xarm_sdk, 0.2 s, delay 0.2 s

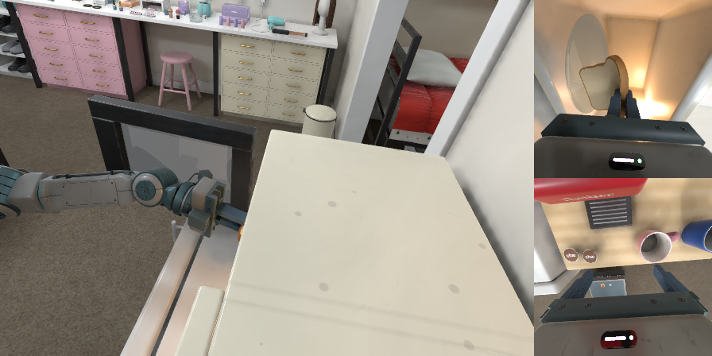R 726 -239 183, 0 0 -100, 0 -100 0, 110. L 775 378 218, 98 -17 -12, 12 -2 99, 8. Camera 821 -33 667, -6 78 -62, 98 15 10
right.set_servo_cartesian([725.7, -239.3, 183.4, 179.9, 0.0, 0.0])
right.set_gripper_position(850)
left.set_servo_cartesian([775.0, 378.2, 217.9, 97.2, 0.0, 79.8])
left.set_gripper_position(58)

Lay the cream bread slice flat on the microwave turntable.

right.set_servo_cartesian([724.9, -239.5, 183.7, 179.9, 0.0, 0.0])
left.set_servo_cartesian([885.2, 358.2, 218.9, 96.9, -0.1, 79.9])
left.set_gripper_position(66)
